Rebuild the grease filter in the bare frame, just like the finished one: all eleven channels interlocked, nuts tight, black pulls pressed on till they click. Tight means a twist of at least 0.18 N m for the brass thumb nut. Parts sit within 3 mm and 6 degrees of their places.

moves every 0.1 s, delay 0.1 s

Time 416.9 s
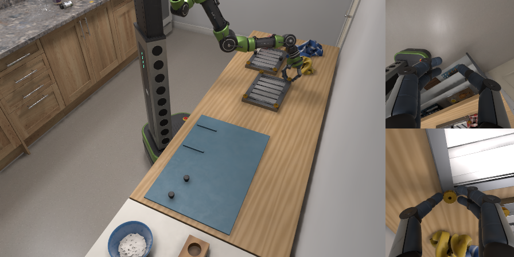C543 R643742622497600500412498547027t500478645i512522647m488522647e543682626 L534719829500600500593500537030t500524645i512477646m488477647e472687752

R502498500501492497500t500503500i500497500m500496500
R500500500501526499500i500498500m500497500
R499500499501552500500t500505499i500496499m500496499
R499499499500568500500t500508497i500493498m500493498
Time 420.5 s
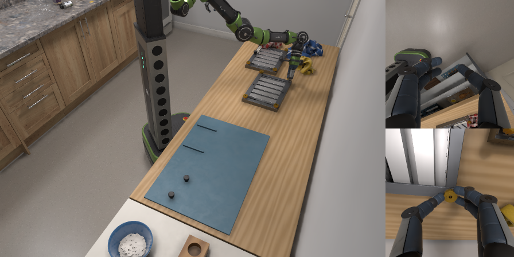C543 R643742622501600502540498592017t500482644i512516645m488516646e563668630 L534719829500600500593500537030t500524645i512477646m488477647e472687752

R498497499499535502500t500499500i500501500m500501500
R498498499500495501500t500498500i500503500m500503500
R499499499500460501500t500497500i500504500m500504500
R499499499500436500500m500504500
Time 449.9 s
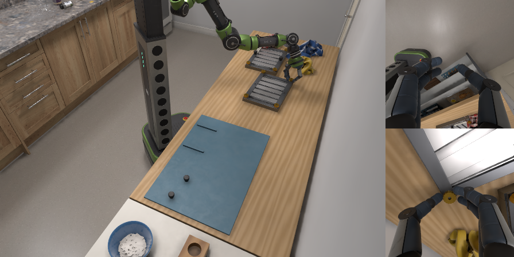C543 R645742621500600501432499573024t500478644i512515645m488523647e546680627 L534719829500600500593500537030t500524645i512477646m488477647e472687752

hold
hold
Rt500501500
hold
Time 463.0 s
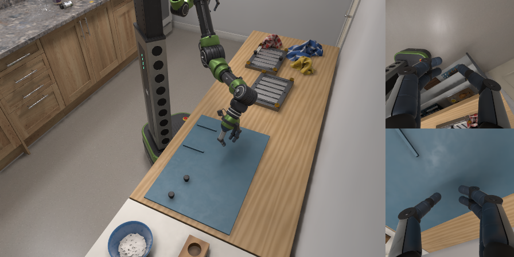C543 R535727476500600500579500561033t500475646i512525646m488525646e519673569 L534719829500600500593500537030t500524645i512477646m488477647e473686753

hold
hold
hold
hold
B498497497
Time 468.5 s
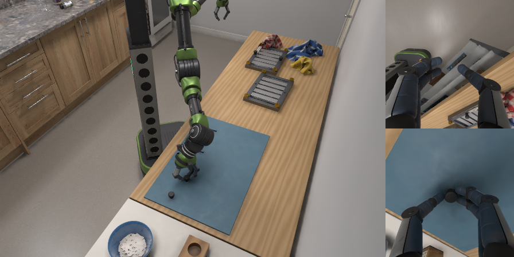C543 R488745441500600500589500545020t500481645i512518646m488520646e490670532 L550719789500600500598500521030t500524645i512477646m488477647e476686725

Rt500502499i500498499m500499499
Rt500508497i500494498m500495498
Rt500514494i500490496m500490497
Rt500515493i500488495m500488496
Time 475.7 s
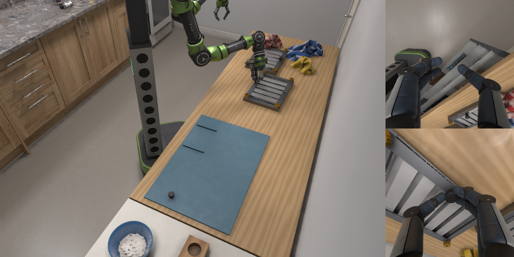C543 R590738614500600500471500596014t500485644i512515646m488517646e504689601 L549719790500600499598500521030t500524645i512477646m488477647e476686724

R499503499
hold
hold
hold
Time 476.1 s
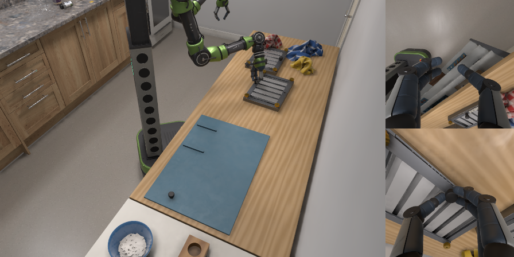C543 R590739614500600500471500596014t500485644i512515646m488517646e504689601 L549719790500600500598500521030t500524645i512477646m488477647e476686725

hold
R499500500
R499503500
R499505500
R499507499
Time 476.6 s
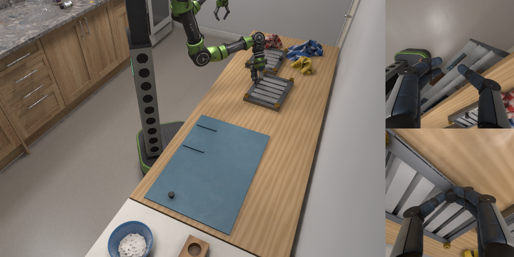C543 R590739614500600500471500596014t500485644i512515646m488517646e504689601 L549719790500600500598500521030t500524645i512477646m488477647e476686725

R500508499500500500500
R499508499
R499510500
R499512500
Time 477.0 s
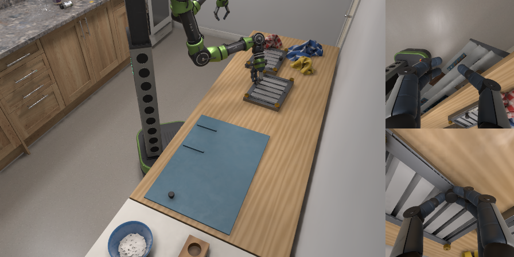C543 R590740614500600500471500596014t500485644i512515646m488517646e504689601 L549719790500600500598500521030t500524645i512477646m488477647e476686725

R500514499
R500516500t500524487m500482493
R500518499
R500500499
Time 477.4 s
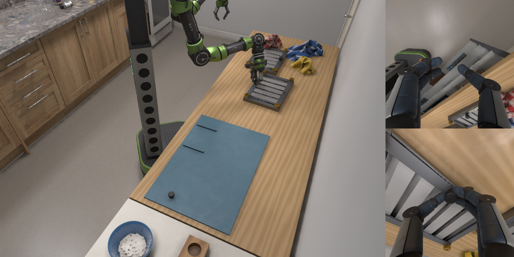C543 R590741614501600500471500596014t500484644i512514645m488516645e504689601 L549719790501600499598500521030t500524645i512477646m488477647e476686725

hold
hold
hold
R500501500
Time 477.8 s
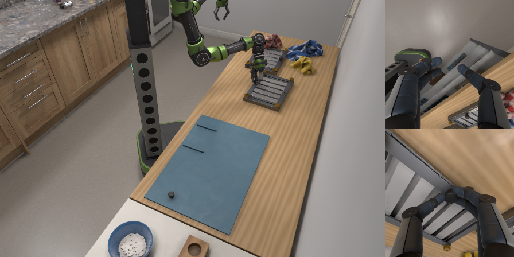C543 R590741614500600500471500596014t500484643i512514645m488516645e504689601 L549719790500600499598500521030t500524645i512477646m488477647e476687725

hold
R500500500
R500497500
R500496500
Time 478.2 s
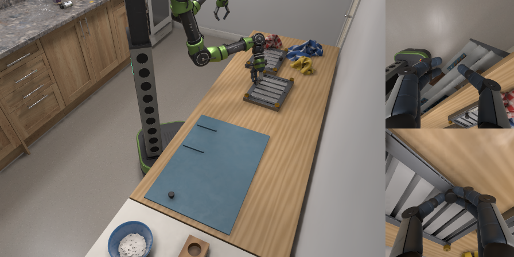C543 R590741614500600500471500596014t500484643i512514645m488516645e504689601 L549719790500600500598500521030t500524645i512477646m488477647e476686725

R500496500
R500496500
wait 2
R499499499500500500500
hold
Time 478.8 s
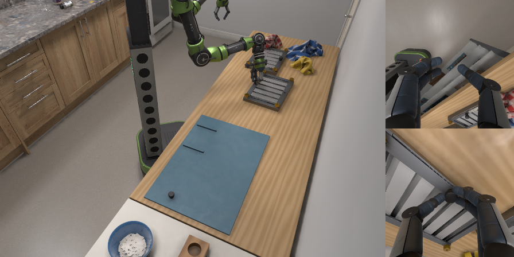C543 R590740614500600500471499596014t500484643i512514646m488517645e504689601 L549719789500600500598500521030t500524645i512477646m488477647e476687725

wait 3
Rt500524489m500481493
hold
hold
Rt500517493i500487495m500486495
Rt500505498i500496499m500496499
Rt500499500i500501500m500501500
Rt500498500i500502500m500502500
R499500499t500497500i500503500m500503500
Rt500497500i500504500m500504500
hold
Ri500503500m500502500
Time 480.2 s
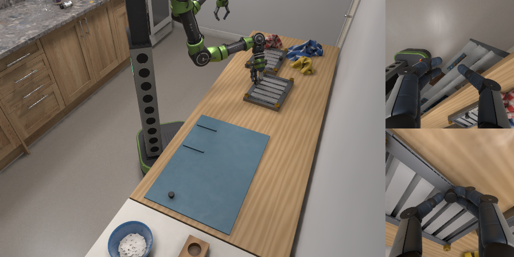C543 R590740614500600500471500596024t500479644i512519646m488521646e504689601 L549719790500600499598500521030t500524645i512477646m488477647e476686724

Rt500498500i500504500m500501500
Rt500497500i500504500m500501500
Rt500497501
Rm500501501
hold
R500497500t500499500m500501500
R500494500
R500489500
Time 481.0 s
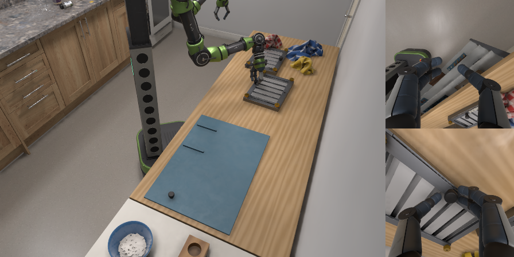C543 R590740614500600500471500596031t500475645i512523646m488523647e504689601 L549719790500600499598500521030t500524645i512477646m488477647e476686725

R499484498t500499500i500501500m500501500
R496479492
R492476483500501500500
R485477468500503500500
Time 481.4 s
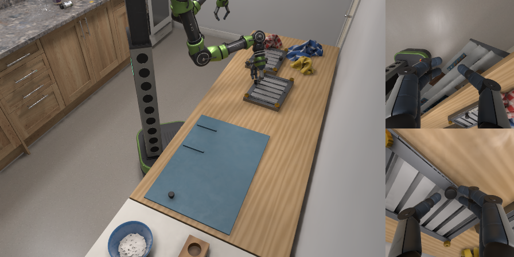C543 R590736614500600500471500596032t500475645i512524646m488524646e504689601 L549719790500600499598500521030t500524645i512477646m488477647e476686724

R479479453500504500500
R473485439500505500500
R469489430499506500500
R467493426499506500500
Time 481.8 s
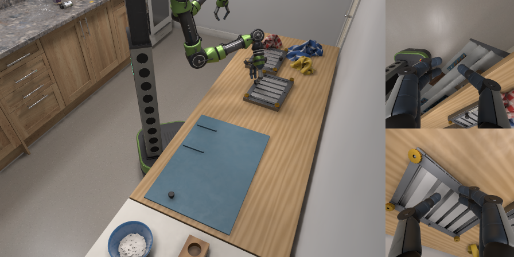C543 R585730602500600501474499597033t500474645i512524646m488524646e498691597 L549719790500600499598500521030t500524645i512477646m488477647e476686724

R466495424499506500500
R465497424499506500500
R465498424499507500500
R465499424499507500500
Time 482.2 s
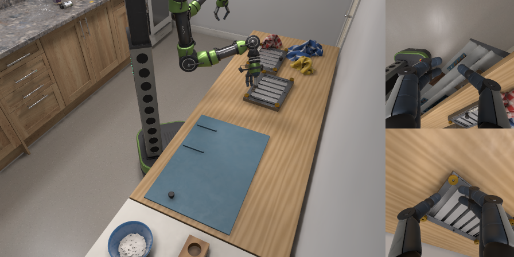C543 R575728579500600500481500598033t500474645i512524646m488524646e488692593 L549719789500600499598500521030t500524645i512477646m488477647e476686725

R465499423499507500500
R466500423499506500500
R466500423499506500500
R466500423499506500500
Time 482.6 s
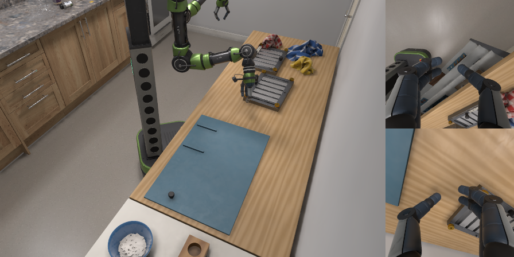C543 R565728555500600501488499599033t500474645i512524646m488524646e481693592 L549719789500600499598500521030t500524645i512477646m488477647e476686725

R465500423499507500500
R465500423499507500500
R465500423499507500500
R466499422499506500500
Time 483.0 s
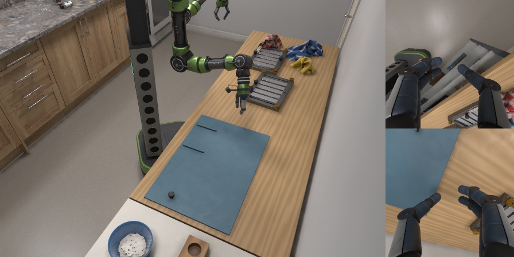C543 R554728532500600501495499600033t500474645i512524646m488524646e482693592 L549719789500600499598500521030t500524645i512477646m488477647e476686725

R466499422499506500500
R466500422499506500500
R466500422499507500500
R466499422499507500500
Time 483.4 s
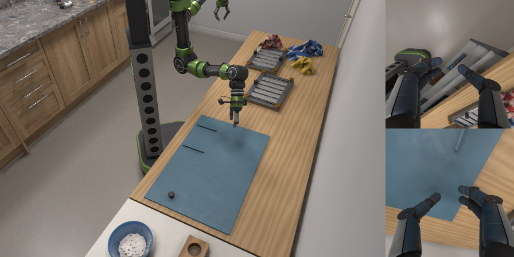C543 R544728508500600501501499600033t500474645i512524646m488524646e487692586 L549719789500600499598500521030t500524645i512477646m488477647e476686725

R466499422499506500500
R465498423499506500500
R466498423499506500500
R465497423499507500500
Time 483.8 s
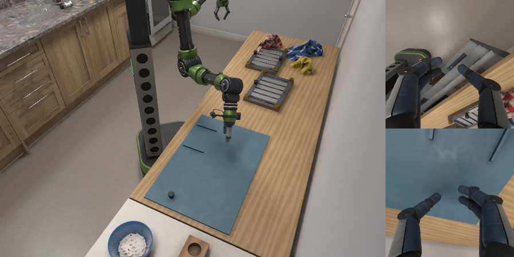C543 R534728484500600501508499600033t500474645i512524646m488524646e492690573 L549719789500600500598500521030t500524645i512477646m488477647e476686725

R466497423499507500500
R465497423499506500500
R466497424499506500500
R468497430499506500500
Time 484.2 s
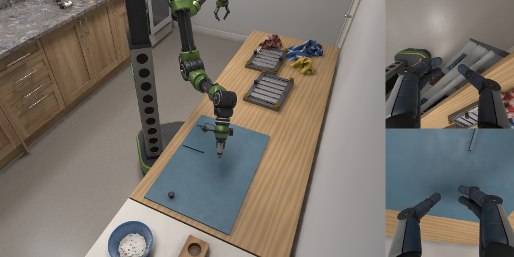C543 R524727460500600501515499599033t500474645i512524646m488524646e494684557 L549719789500600500598500521030t500524645i512477646m488477647e476686725

R472497438499505500500
R479497453499504500500
R485497467499503500500
hold
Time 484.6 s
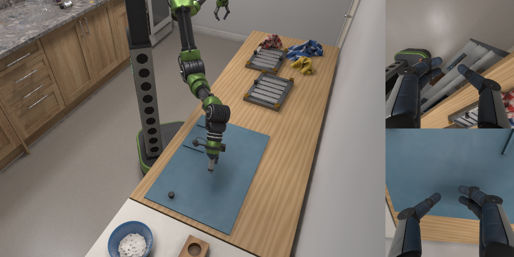C543 R515727440500600501521499598033t500474645i512524646m488524646e495675540 L549719789500600500598500521030t500524645i512477646m488477647e476686725

R495498492
hold
hold
hold
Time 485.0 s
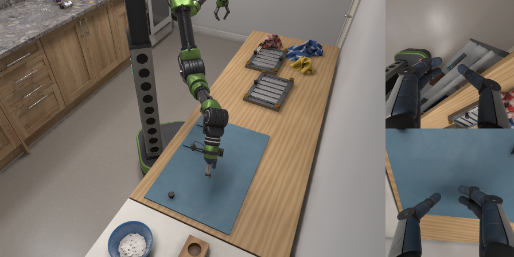C543 R513726435500600500522500597033t500474645i512524646m488524646e495673536 L550719789500600500598500521030t500524645i512477646m488477647e476686725

hold
hold
R499499502
hold
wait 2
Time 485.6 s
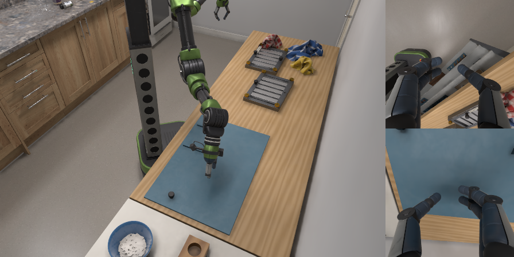C543 R513726435500600500522500597033t500474645i512524646m488524646e495673536 L550719789500600500598500521030t500524645i512477646m488477647e476686725

hold
B500499498
B498496487
B495491470
R498500499 B491486454
